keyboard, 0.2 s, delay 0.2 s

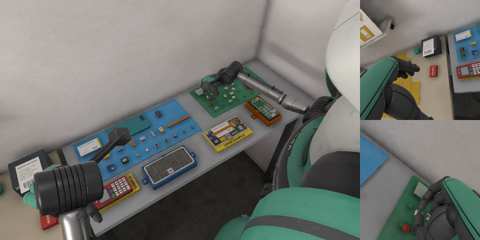R 97 782 813, 0 100 0, -54 0 84, 0, tips 18 35 106, 19 56 108, 6 44 64, -10 41 57, -21 41 52. L -219 472 211, 0 100 0, 83 0 -56, 96, tips 15 12 123, 21 -106 124, 4 -106 125, -12 -107 122, -28 -104 102. Base. Camera 812, -3 75 66, 100 3 0

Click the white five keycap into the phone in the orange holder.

R> d47 r4 s18 e1 middle 0 1 -1 ring 0 1 -1 little 0 1 -1
